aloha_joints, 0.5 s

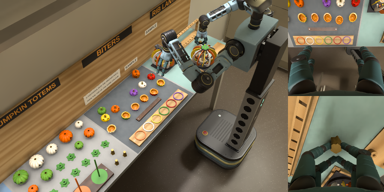R joints 83 41 -111 91 83 -64 -159, 481 -197 35, 0 0 -100, -86 -52 0, 19, tips 19 -17 130, 19 18 130, -19 5 126, -19 -5 126. L joints -58 83 85 112 97 -116 107, 338 458 339, 0 0 -100, 0 -100 0, 112, tips 19 66 131, 19 -66 131, -19 -66 131, -19 66 131. Torso joints 740. Base. Camera -385 1499 1514, 44 -50 -75, -76 -64 -2
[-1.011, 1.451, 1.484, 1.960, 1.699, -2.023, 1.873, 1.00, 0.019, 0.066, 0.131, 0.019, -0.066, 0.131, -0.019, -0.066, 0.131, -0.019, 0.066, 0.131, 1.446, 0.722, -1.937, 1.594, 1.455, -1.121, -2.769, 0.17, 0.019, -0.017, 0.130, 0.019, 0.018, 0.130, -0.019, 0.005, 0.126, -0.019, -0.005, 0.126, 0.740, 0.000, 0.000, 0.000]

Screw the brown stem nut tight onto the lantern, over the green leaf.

[-1.011, 1.450, 1.484, 1.961, 1.698, -2.023, 1.872, 1.00, 0.019, 0.066, 0.131, 0.019, -0.066, 0.131, -0.019, -0.066, 0.131, -0.019, 0.066, 0.131, 1.563, 0.791, -1.873, 1.714, 1.519, -1.262, -2.753, 0.03, 0.019, 0.002, 0.123, 0.019, -0.013, 0.115, -0.019, -0.010, 0.118, -0.019, 0.010, 0.118, 0.740, 0.000, 0.000, 0.000]
